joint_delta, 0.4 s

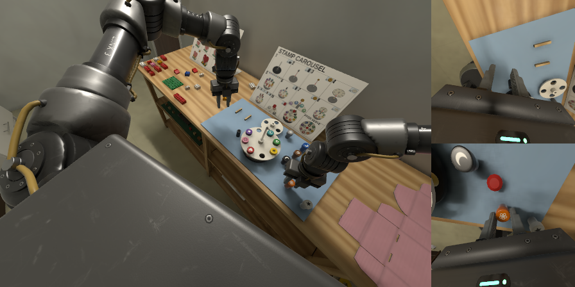R joints 102 11 -121 117 -59 -2 5, 422 -109 54, 0 0 -100, 13 -99 0, 29. L joints 110 30 -125 89 -66 17 12, 580 295 135, 0 0 -100, 70 -71 0, 34. Torso joints 674. Camera 110 38 597, 47 30 -83, 54 -84 0

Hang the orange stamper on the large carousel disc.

R534452541461481565522495 L500502500501500499499500
